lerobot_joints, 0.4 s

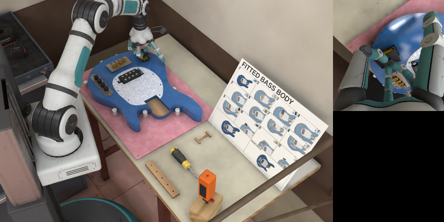R joints -49 51 73 0 56 -153, 489 500 74, 0 0 -100, -92 -38 0, 10, tips 0 -16 132, 102 -33 138, 7 10 132, -7 9 133, -102 -34 137. Torso joints 665. Base. Camera 119 -972 1354, 21 64 -74, 94 -33 -2
{"j1.pos": -49.4, "j2.pos": 50.6, "j3.pos": 72.9, "j4.pos": -0.1, "j5.pos": 56.3, "j6.pos": -153.1, "grip.pos": 7, "thumb_x.pos": 0.0, "thumb_y.pos": -15.6, "thumb_z.pos": 132.4, "index_x.pos": 101.8, "index_y.pos": -33.1, "index_z.pos": 138.0, "middle_x.pos": 7.4, "middle_y.pos": 10.4, "middle_z.pos": 132.4, "ring_x.pos": -6.8, "ring_y.pos": 9.0, "ring_z.pos": 132.8, "little_x.pos": -102.1, "little_y.pos": -33.6, "little_z.pos": 137.4, "t1.pos": 665.1, "forward.pos": 0.0, "left.pos": 0.0, "turn_left.pos": 0.0}

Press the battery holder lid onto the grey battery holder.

{"j1.pos": -49.0, "j2.pos": 51.5, "j3.pos": 72.1, "j4.pos": 1.0, "j5.pos": 56.8, "j6.pos": -153.5, "grip.pos": 4, "thumb_x.pos": 0.0, "thumb_y.pos": -13.2, "thumb_z.pos": 130.9, "index_x.pos": 101.7, "index_y.pos": -33.1, "index_z.pos": 138.0, "middle_x.pos": 5.8, "middle_y.pos": 8.6, "middle_z.pos": 130.9, "ring_x.pos": -5.6, "ring_y.pos": 7.6, "ring_z.pos": 131.4, "little_x.pos": -101.9, "little_y.pos": -33.6, "little_z.pos": 137.4, "t1.pos": 665.0, "forward.pos": 0.0, "left.pos": 0.1, "turn_left.pos": 0.0}
